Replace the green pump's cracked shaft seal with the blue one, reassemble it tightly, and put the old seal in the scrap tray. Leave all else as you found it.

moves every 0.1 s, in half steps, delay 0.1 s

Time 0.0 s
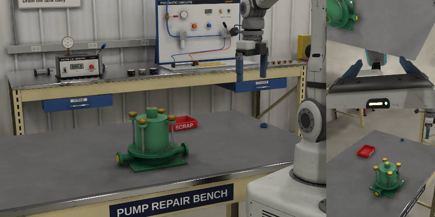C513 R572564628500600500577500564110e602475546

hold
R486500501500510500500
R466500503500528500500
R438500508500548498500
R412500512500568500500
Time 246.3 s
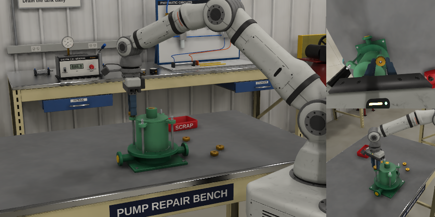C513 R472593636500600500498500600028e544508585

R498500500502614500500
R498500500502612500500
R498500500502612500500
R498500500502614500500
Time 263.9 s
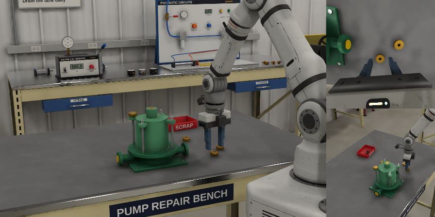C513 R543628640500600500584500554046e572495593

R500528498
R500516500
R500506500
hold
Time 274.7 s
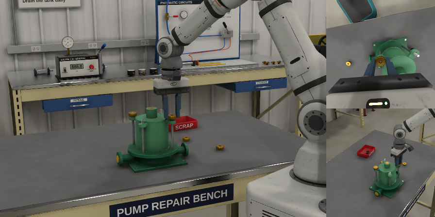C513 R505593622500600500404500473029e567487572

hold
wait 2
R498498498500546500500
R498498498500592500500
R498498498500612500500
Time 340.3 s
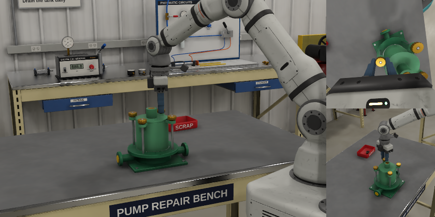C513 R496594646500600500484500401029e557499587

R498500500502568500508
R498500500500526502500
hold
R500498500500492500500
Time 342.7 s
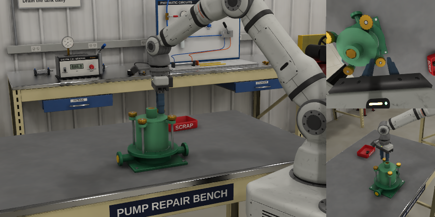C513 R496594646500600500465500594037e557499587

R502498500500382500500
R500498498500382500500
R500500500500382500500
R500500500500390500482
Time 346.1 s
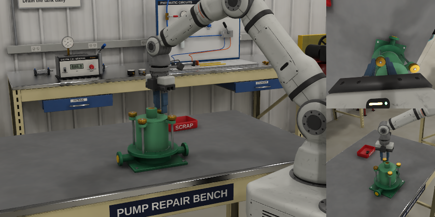C513 R496594646500600500556500417029e557499587

R500500500502588500500
R500500500502586500500
R500500500500578500500
R500500500500552500500
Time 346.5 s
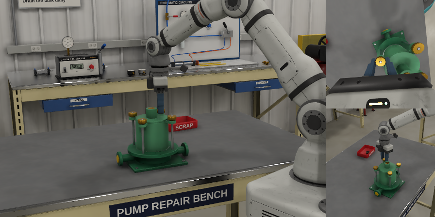C513 R496594646500600500500500400029e557499587

hold
hold
R502500500500502500500
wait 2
R502500500500502500517
hold
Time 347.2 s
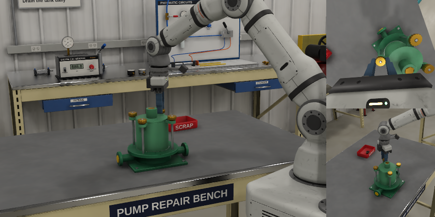C513 R496594646500600500484500401029e557499587

hold
hold
hold
hold
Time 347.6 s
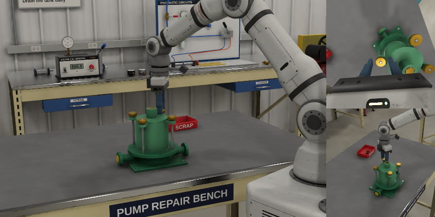C513 R496594646500600500483500401046e557499587

R500486500
R500462500
R500432498500488500540
R500404498500466500540
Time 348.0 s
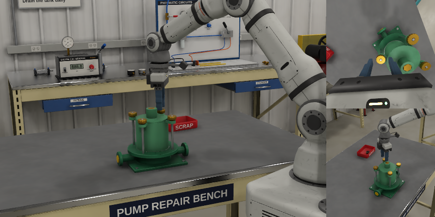C513 R496587646500600500486500401049e559497585

R508388490500440500540
R525386475500416500540
R546406454500406500540
R563436435500410500535
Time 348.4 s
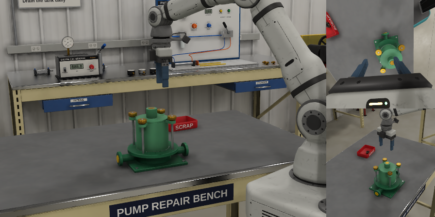C513 R499567642500600500532501405080e564492580

R563464435498428498500
R550480450498448498500
R529492471500468498500
R512498488
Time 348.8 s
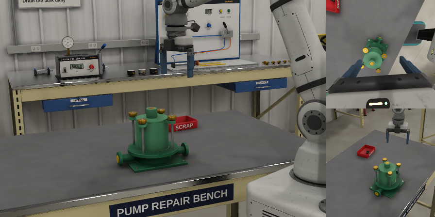C513 R511559631500600500572500430110e576483569

hold
R500500500498500500500
hold
hold
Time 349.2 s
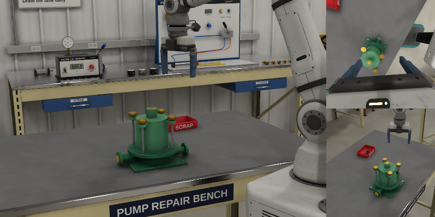C513 R512559630500600500574500433110e577482567

hold
hold
hold
R500500500
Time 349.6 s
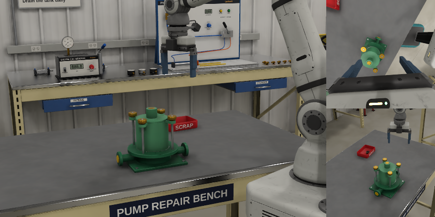C513 R512559630500600500574500433110e577482567

hold
hold
hold
hold
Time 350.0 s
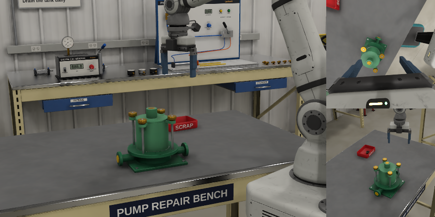C513 R512559630500600500574500433110e577482567

done
